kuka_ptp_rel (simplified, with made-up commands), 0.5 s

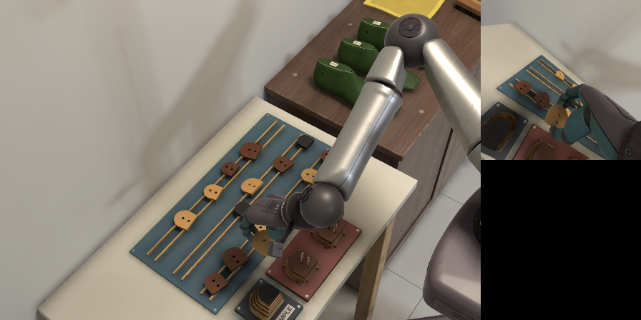R joints 27 82 71 122 47 -76 -75, 463 188 89, 2 1 -100, 100 2 2, 45, tips 15 17 124, 24 76 126, 6 77 125, -10 41 57, -21 40 52. Torso joints 757. Base. Camera 29 710 1211, 42 -46 -78, -79 -61 -6

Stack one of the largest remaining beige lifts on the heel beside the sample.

PTP_REL {A1 2.54, A2 0.40, A3 -1.72, A4 3.99, A5 -2.65, A6 -0.78, A7 2.25}
GRIP(30.0)
SET_ring({ring_x -0.8, ring_y 1.9, ring_z -1.8})
SET_little({little_x -0.8, little_y 2.0, little_z -2.2})
